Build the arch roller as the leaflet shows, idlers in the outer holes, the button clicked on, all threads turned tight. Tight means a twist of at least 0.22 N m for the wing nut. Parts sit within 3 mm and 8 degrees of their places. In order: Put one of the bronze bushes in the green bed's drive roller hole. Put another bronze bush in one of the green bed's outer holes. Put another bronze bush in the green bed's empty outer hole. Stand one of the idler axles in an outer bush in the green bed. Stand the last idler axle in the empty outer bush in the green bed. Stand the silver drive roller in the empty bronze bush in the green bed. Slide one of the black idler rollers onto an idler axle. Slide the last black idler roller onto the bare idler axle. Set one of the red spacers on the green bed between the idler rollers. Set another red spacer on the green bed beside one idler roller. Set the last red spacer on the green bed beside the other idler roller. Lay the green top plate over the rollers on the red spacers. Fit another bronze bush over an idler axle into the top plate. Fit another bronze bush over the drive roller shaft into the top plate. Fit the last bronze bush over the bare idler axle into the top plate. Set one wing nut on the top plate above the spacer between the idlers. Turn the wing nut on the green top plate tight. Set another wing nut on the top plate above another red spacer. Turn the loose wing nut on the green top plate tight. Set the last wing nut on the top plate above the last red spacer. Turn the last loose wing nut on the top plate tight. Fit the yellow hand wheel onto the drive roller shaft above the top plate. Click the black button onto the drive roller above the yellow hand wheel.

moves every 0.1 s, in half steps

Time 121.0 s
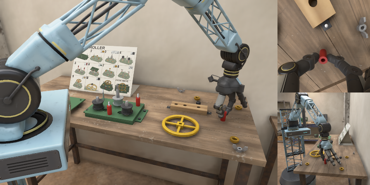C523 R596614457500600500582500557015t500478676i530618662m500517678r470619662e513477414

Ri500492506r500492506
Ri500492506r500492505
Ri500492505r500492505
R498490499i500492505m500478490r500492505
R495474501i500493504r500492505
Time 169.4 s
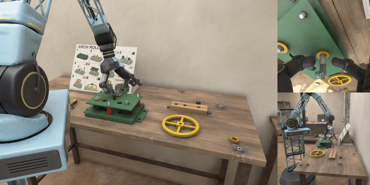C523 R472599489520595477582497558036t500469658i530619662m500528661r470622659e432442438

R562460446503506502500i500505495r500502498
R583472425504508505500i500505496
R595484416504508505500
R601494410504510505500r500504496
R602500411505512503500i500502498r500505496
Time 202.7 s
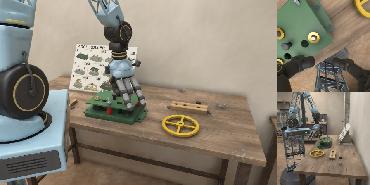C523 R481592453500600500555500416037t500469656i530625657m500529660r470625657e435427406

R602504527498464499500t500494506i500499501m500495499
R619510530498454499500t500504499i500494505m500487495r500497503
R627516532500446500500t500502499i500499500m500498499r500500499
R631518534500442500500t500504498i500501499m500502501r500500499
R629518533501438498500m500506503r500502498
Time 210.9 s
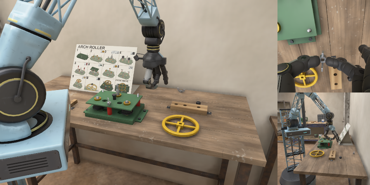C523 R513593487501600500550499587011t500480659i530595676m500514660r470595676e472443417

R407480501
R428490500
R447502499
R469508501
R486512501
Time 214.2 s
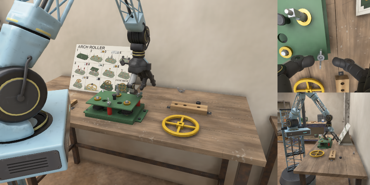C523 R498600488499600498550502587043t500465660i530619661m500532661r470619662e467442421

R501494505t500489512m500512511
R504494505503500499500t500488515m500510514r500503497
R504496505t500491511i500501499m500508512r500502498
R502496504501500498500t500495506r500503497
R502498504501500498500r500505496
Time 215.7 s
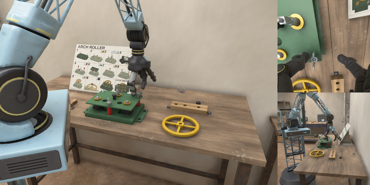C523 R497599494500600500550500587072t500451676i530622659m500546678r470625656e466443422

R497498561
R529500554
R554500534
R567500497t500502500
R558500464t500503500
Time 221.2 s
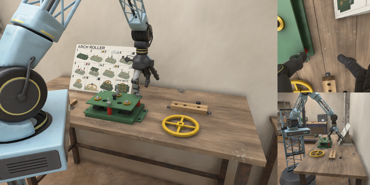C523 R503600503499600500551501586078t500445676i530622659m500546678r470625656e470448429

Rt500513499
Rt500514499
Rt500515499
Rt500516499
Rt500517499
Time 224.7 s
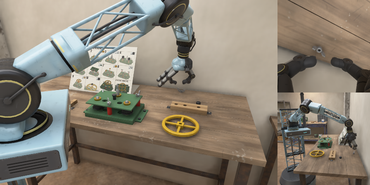C523 R560610538498598519400499491032t500472657i530625657m500527660r470623658e519497425

R529524517504478498500
R517520507503490499500
R504514505
hold
R498502499
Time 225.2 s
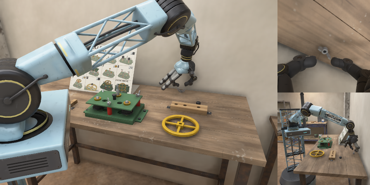C523 R563614540496598521401500484032t500472657i530625657m500527660r470623658e522505426

hold
hold
R499514497
R498528496
R498534496
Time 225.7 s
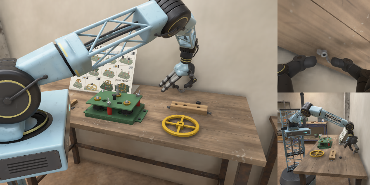C523 R563618539496598521401500484032t500472657i530625657m500527660r470623658e522506426

R498528499
R500520500
R500512500
R500506500
hold
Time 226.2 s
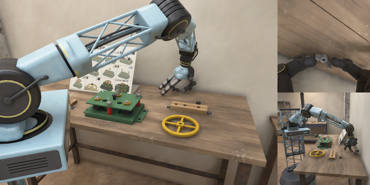C523 R563622539497598521401500484032t500472657i530625657m500527660r470623658e523508427

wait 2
Rt500502500m500499500
Rt500505500m500495500
hold
Rm500495500
Rt500503500m500495500
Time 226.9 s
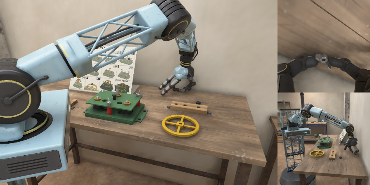C523 R563622539497598521401500484022t500476658i530625657m500522660r470623658e523508427

Rm500495500
Rt500503500m500495500
Rt500503500m500495500
Rt500504500m500495500
Rt500504500m500495500
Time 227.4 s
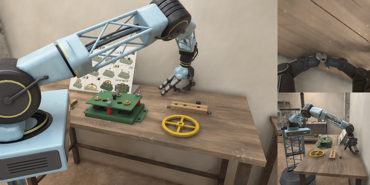C523 R563622539497598521401500484012t500480658i530625657m500515660r470623658e523508427

Rt500504500m500495500
Rt500500499m500499499
Rt500503497i500497503m500494496r500499500
Rt500506496i500493506m500489493r500496504
Rt500509495m500486492r500492506
Ri500492506r500492506
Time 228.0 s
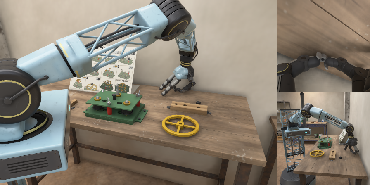C523 R563622539497598521401500484011t500480658i530619662m500514660r470618663e523508427

Rt500510495i500492506m500485492r500492506
Ri500492506r500492505
Ri500492506r500492505
R500500500i500492505r500493505
R500494500i500492505r500492505
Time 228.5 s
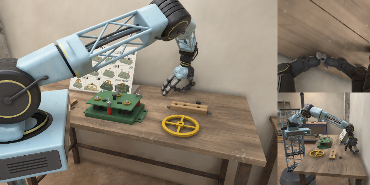C523 R562622539496598521401499484010t500480658i530614665m500514660r470607671e523508427

R498484499i500492505r500494503
R485476494i500492505r500500499
R468470488i500492505r500500499
R444466481i500492505r500497501
R423466474i500492504r500494503
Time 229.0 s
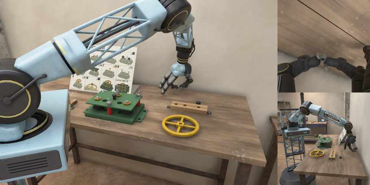C523 R556616537497598521401500484010t500480658i530603673m500514660r470601673e521499424

R401464468501502498500r500493503
R387462464
R379462462498502499500i500497501
R380464460e455418478
R379464462499502502500
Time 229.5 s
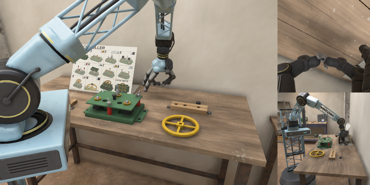C523 R527607527499598521401502486010t500480658i530596676m500514660r470594676e510475417

R380464460499502502500
R377464461
R376464463500502500500
R379464462
R379464462497502501500
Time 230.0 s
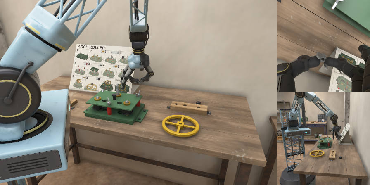C523 R495598517501598522401503489010t500480658i530595676m500514660r470594676e492454413

R379464462497502501500
R380466460
R381470461500500500500
R389476464
R401486471499502502500
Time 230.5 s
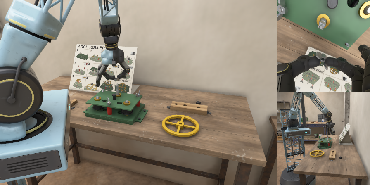C523 R464589506502598522401504491010t500480658i530595676m500514660r470594676e470439410

R419498476
R447512483
R469522489
R486520496
R496516500
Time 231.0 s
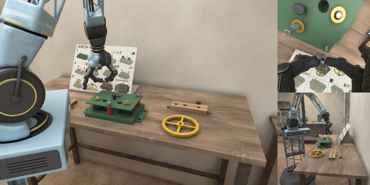C523 R451592502502598521400504492010t500480658i530595676m500514660r470594676e463437413

hold
hold
hold
R494514499497500501500
R489528498
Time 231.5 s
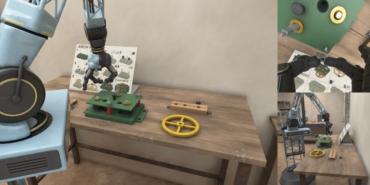C523 R451594502501598520400503491010t500480658i530595676m500514660r470594676e463438414

R488530500497500501500
R493522500497500501500
R498518499
R500518500
R498514499
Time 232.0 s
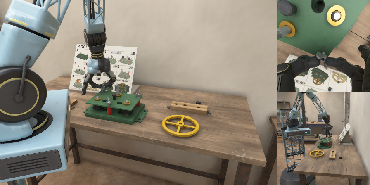C523 R449601502501598519400502491010t500480658i530595676m500514660r470594676e464441420

R500512500
R501508498
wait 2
R501500498t500507496m500488494
Rt500502499m500496498
R500498500t500499500m500501500
hold
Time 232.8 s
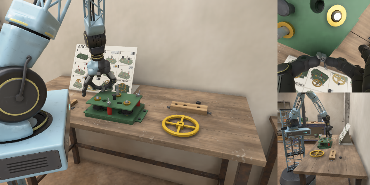C523 R449602502501598518400502491011t500480658i530595676m500514660r470594676e464441421

R500496500t500498500
Rt500498500i500505497m500503500r500506497
R498496499496500500500t500495500i500516491m500507500r500518491
R498494499493500500500t500493500i500517491m500510500r500520489
R497494501490500501500t500490501i500521487m500511500r500516490
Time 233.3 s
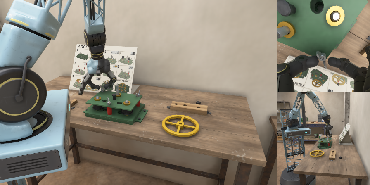C523 R449601502501599515400502491024t500475658i530610668m500522660r470611668e465442421

R496492500488500500500t500489500i500515489m500512500r500513490
R493492500488500500500t500488502i500511491m500512500r500511491
R493492500488500500500t500488507i500506495m500512505
R496494500488500500500t500488512m500512511
R496496500490500501500t500489515i500502499m500510514r500502498
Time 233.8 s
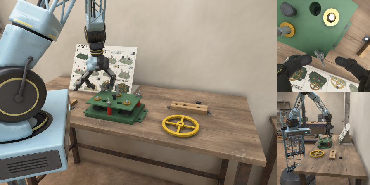C523 R447599502500600505400501491059t500458667i530624657m500540668r470624658e468444423

R493494500493500500500t500492511m500508513
R494494499494500499500t500497506
R494496499496500500500
R496498500496500500500t500501500i500502498m500500501
R496500500i500502498
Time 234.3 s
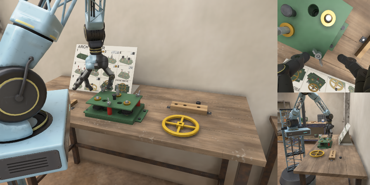C523 R446598502500600500400500491071t500452676i530623658m500546678r470624657e468445425

R494500499
R495500497t500499500
R497500498t500499500
R496500500i500503497
R497500498
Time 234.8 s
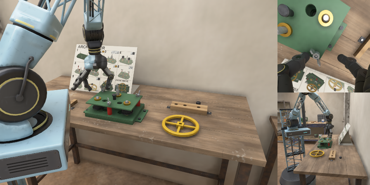C523 R444599501500600500400500491072t500451676i530623659m500546678r470624657e467445425

R497500485
R495500472
R475498463
R455500462
R438500487
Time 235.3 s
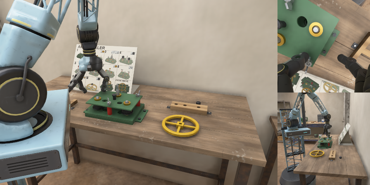C523 R438599494501600500400501491073t500450676i530622659m500546678r470624657e464442422

R439500522
R460500553t500502500
R491500567t500503500
R530500557
R557500538
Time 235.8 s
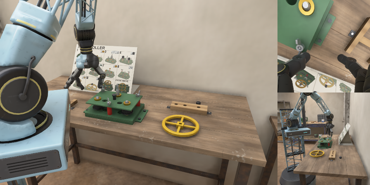C523 R435599507501600499400501491070t500453676i530622659m500546678r470624657e463446431

R566500501
R560500468
R532500440t500498500
R501500431t500497500
R463502444
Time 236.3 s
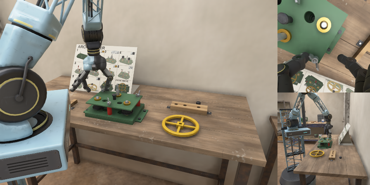C523 R444599498500600500400500491071t500452676i530622659m500546678r470624657e466443423

R439500469t500498500
R433500508
R445500540t500501500
R477500560t500502500
R510500566t500503500
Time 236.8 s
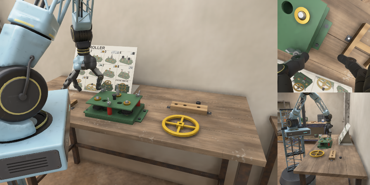C523 R432599503501600500400501491073t500450676i530622659m500546678r470624657e461444429

R544500548
R564500521
R565500484
R550500453
R517502436
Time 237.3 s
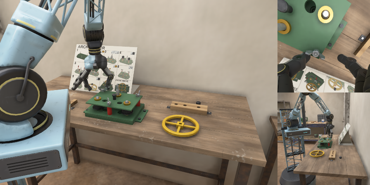C523 R445599502500600500400500491070t500453676i530622659m500546678r470624657e468446427

R482500436t500498501
R451500458
R435500485t500499500
R439500522
R457500551
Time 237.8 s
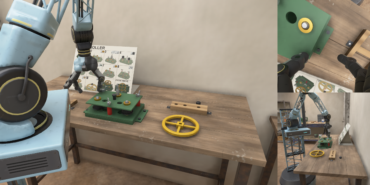C523 R432599497501600500400501491074t500449676i530622659m500546678r470624657e461442425

R492500565t500503500
R527500562t500503500
R555500537
R567502504
R559500467
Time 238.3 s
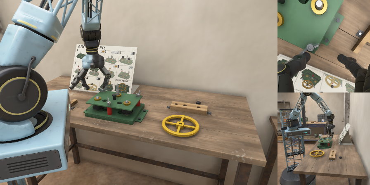C523 R442599506500600500400500491070t500453676i530622659m500546678r470624657e466447430

R536500442t500498500
R499500434t500497499
R467500441
R443500471
R433500503
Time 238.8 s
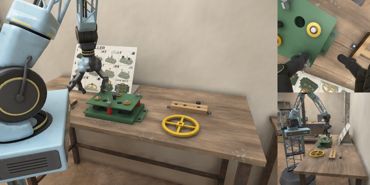C523 R437599494501600500400501491075t500449675i530622659m500546678r470624657e463442423

R446500538
R470500559t500503500
R509500565
R543500553t500503501
R564500521
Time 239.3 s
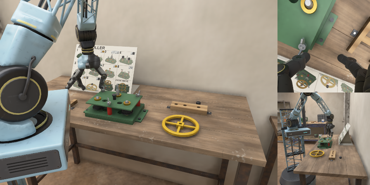C523 R437599508501600499400500491070t500453676i530622659m500546678r470624657e464447432

R567500488
R548502454t500498500
R521502436t500497500
R490500441t500497500
R469498459
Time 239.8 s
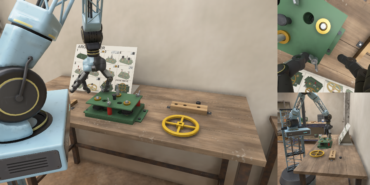C523 R443600496500600500400500491073t500451676i530622659m500546678r470624657e466443424

R461500480t500499500
R465500493
R472500500
R477500503t500503500
R481500505t500506500
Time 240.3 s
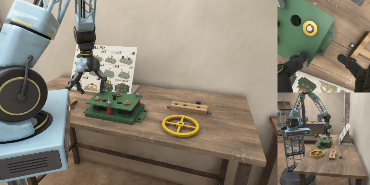C523 R436600495501600500400501491078t500445676i530622659m500546678r470624657e462442424

R483500506t500508500
Rt500510500
Rt500512500
R494500503t500513499
Rt500515499
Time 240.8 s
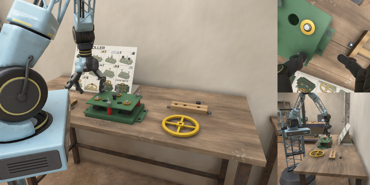C523 R435600495501600500400501492079t500444676i530622659m500546678r470624657e461442425

Rt500516499
Rt500517499
Rt500518499
Rt500518498
Rt500519498
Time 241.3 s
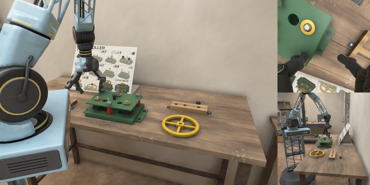C523 R435600495501600500400501492075t500448676i530622659m500546678r470624657e461442425

hold
Rt500518498
hold
Rt500517498
Rt500517497
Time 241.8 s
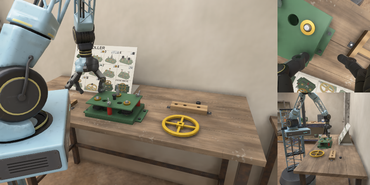C523 R435600495501600500400501492072t500451676i530622659m500546678r470624657e461442425

R496498502t500505499i500502498m500497495
R506498497t500501500m500494490
R516492496t500499500m500491485
R523484497m500490486
R520476498t500500499m500496496
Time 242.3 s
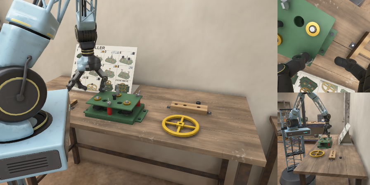C523 R438598494500600500400500491059t500452676i530621660m500534662r470624657e462441423

R510466499t500509496i500502498m500495501r500498502
R506454497t500501499i500503497m500501499r500501500
R514436492500502500500t500502494m500498496
R536432482500504500500t500503490i500504496
R568444466500508500500t500507485m500498498
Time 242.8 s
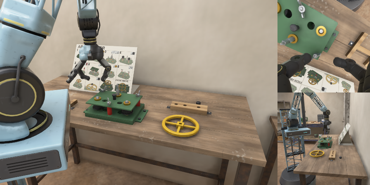C523 R444583492501600501400501493051t500459668i530620661m500532660r470625656e460435411

R594468453499510502500t500509488m500498500
R608494445499512502500t500503493
R612516442498514499500t500501497m500499500
R614526443498516499500t500500499
R614530443498516499500t500502501
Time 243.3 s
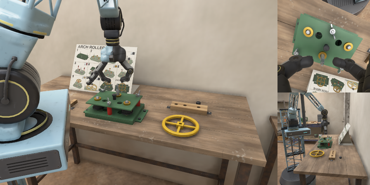C523 R473584478500600500400500505043t500464657i530620661m500531660r470625656e465433397

R612530442500516500500t500500502m500498499r500499501
R610530441501518498500t500506500i500502498m500488495r500496504
R612530442499518497500t500502500i500503497m500500501r500499500
R611530444499516497500i500503497m500503501
R611530444498516499500i500503497r500503497
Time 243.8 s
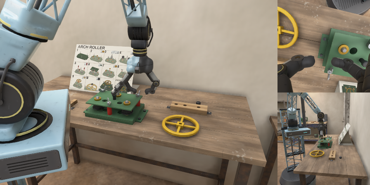C523 R502593463500600500402500520038t500467658i530618663m500529660r470620661e476436390

R610530441501516498500i500503497r500503497
R612530442501516498500i500503497r500503497
R608530445499514497500i500504497r500503497
R605532447498514499500r500503497
R592532454498512499500r500503497
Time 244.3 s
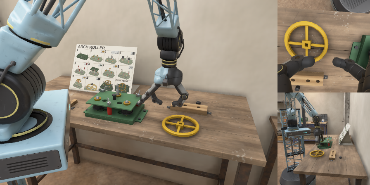C523 R531601448499600500406499534040t500467658i530619662m500531660r470619662e490444383

R576528461501508498500i500505496
R557524470i500505496r500506494
R539524481499504497500i500504496r500507494
R525522489
R509518496i500503497r500503497
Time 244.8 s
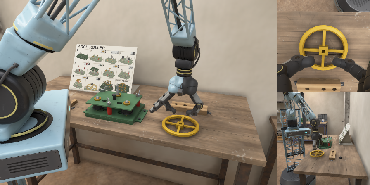C523 R543608442500600500407500537040t500467658i530621660m500531660r470623659e499450380

R501510498i500503497r500503497
hold
Rr500505496
hold
Ri500503497
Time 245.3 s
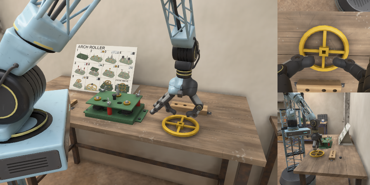C523 R543609442500600500407500537040t500467658i530620661m500531660r470624658e499451381

R501506503r500501499
R501518503
R502530501i500503497
R500538500
R500536500i500503497
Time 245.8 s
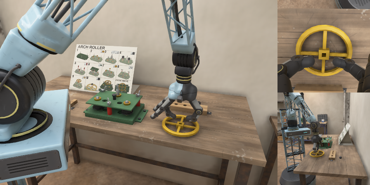C523 R543615443500600500407500537040t500467658i530618663m500531660r470625657e502454383

R499530502i500506494
R500522500
R500514500
R500508500
hold
